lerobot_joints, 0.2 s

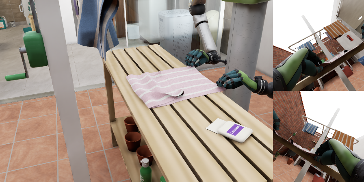R joints -22 28 -60 83 53 80 -42, 243 -117 733, 92 9 -38, 38 3 93, 0, tips 15 39 125, 21 56 126, 4 53 126, -12 53 122, -28 58 109. L joints -25 22 -20 82 -10 56 18, 323 119 737, 72 -58 -38, -29 24 -93, 4, tips 15 -36 124, 21 -56 126, 4 -54 126, -12 -59 121, -28 -58 109. Camera 1156 713 1217, -50 -74 -45, -81 58 -5
{"right_j1.pos": -21.9, "right_j2.pos": 28.0, "right_j3.pos": -59.5, "right_j4.pos": 83.3, "right_j5.pos": 53.0, "right_j6.pos": 80.3, "right_j7.pos": -42.5, "right_grip.pos": 0, "right_thumb_x.pos": 15.0, "right_thumb_y.pos": 39.3, "right_thumb_z.pos": 125.0, "right_index_x.pos": 21.1, "right_index_y.pos": 55.7, "right_index_z.pos": 125.7, "right_middle_x.pos": 3.6, "right_middle_y.pos": 52.8, "right_middle_z.pos": 126.0, "right_ring_x.pos": -12.4, "right_ring_y.pos": 53.3, "right_ring_z.pos": 121.9, "right_little_x.pos": -28.0, "right_little_y.pos": 57.6, "right_little_z.pos": 109.2, "left_j1.pos": -24.9, "left_j2.pos": 21.9, "left_j3.pos": -20.3, "left_j4.pos": 82.1, "left_j5.pos": -9.6, "left_j6.pos": 56.3, "left_j7.pos": 17.9, "left_grip.pos": 5, "left_thumb_x.pos": 14.9, "left_thumb_y.pos": -35.5, "left_thumb_z.pos": 124.4, "left_index_x.pos": 20.8, "left_index_y.pos": -55.6, "left_index_z.pos": 126.0, "left_middle_x.pos": 3.8, "left_middle_y.pos": -54.2, "left_middle_z.pos": 125.7, "left_ring_x.pos": -12.3, "left_ring_y.pos": -59.2, "left_ring_z.pos": 121.2, "left_little_x.pos": -27.9, "left_little_y.pos": -57.6, "left_little_z.pos": 109.2}

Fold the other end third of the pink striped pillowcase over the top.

{"right_j1.pos": -21.9, "right_j2.pos": 27.9, "right_j3.pos": -59.6, "right_j4.pos": 82.9, "right_j5.pos": 52.9, "right_j6.pos": 80.5, "right_j7.pos": -42.4, "right_grip.pos": 0, "right_thumb_x.pos": 15.0, "right_thumb_y.pos": 46.3, "right_thumb_z.pos": 124.0, "right_index_x.pos": 21.1, "right_index_y.pos": 49.7, "right_index_z.pos": 124.7, "right_middle_x.pos": 3.6, "right_middle_y.pos": 46.8, "right_middle_z.pos": 125.0, "right_ring_x.pos": -12.4, "right_ring_y.pos": 47.3, "right_ring_z.pos": 121.9, "right_little_x.pos": -27.0, "right_little_y.pos": 52.6, "right_little_z.pos": 109.2, "left_j1.pos": -24.9, "left_j2.pos": 21.9, "left_j3.pos": -20.2, "left_j4.pos": 81.8, "left_j5.pos": -9.6, "left_j6.pos": 56.6, "left_j7.pos": 18.0, "left_grip.pos": 0, "left_thumb_x.pos": 14.8, "left_thumb_y.pos": -40.5, "left_thumb_z.pos": 124.4, "left_index_x.pos": 20.8, "left_index_y.pos": -48.6, "left_index_z.pos": 125.0, "left_middle_x.pos": 3.8, "left_middle_y.pos": -48.2, "left_middle_z.pos": 125.7, "left_ring_x.pos": -12.3, "left_ring_y.pos": -55.2, "left_ring_z.pos": 121.2, "left_little_x.pos": -27.9, "left_little_y.pos": -52.6, "left_little_z.pos": 109.2}
